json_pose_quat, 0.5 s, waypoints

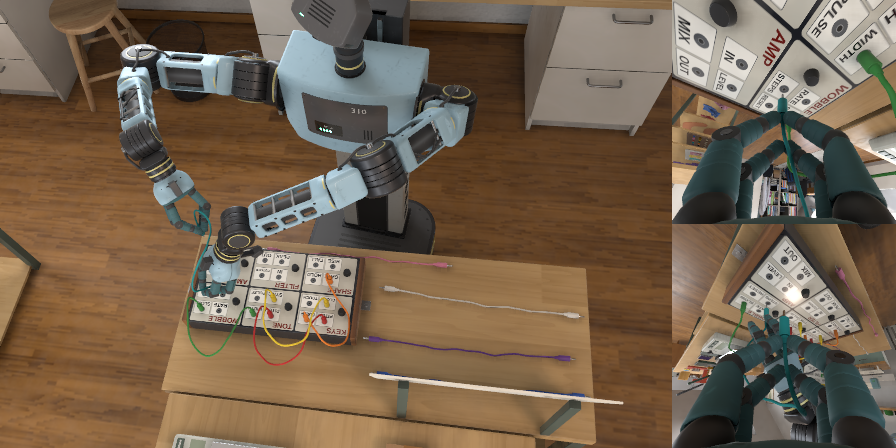R 439 -254 212, 40 52 -75, -80 61 -1, 1, tips 19 -8 131, 19 10 131, -19 6 130, -19 -5 131. L 533 -212 114, 30 -37 -88, 74 67 -3, 1, tips 19 7 131, 19 -11 131, -19 -6 132, -19 6 131. Base. Camera 965 296 1383, -45 -19 -87, -26 96 -8
{"right": {"position": [0.439, -0.254, 0.212], "rotation": [0.318, -0.416, 0.838, 0.154], "gripper": 0.001, "thumb": [0.019, -0.008, 0.131], "index": [0.019, 0.010, 0.131], "middle": [-0.019, 0.006, 0.130], "ring": [-0.019, -0.005, 0.131]}, "left": {"position": [0.533, -0.212, 0.114], "rotation": [0.220, 0.388, 0.888, -0.115], "gripper": 0.001, "thumb": [0.019, 0.007, 0.131], "index": [0.019, -0.011, 0.131], "middle": [-0.019, -0.006, 0.132], "ring": [-0.019, 0.006, 0.131]}, "base": [0.000, 0.000, 0.000]}

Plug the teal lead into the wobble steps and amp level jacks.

{"right": {"gripper": 0.000, "thumb": [0.019, 0.001, 0.127], "index": [0.019, -0.004, 0.125], "middle": [-0.019, -0.004, 0.125], "ring": [-0.019, 0.006, 0.125]}, "left": {"position": [0.533, -0.213, 0.104], "rotation": [0.192, 0.394, 0.894, -0.090], "gripper": 0.000, "thumb": [0.019, 0.003, 0.130], "index": [0.019, -0.005, 0.129], "middle": [-0.019, 0.001, 0.128], "ring": [-0.019, -0.002, 0.128]}}
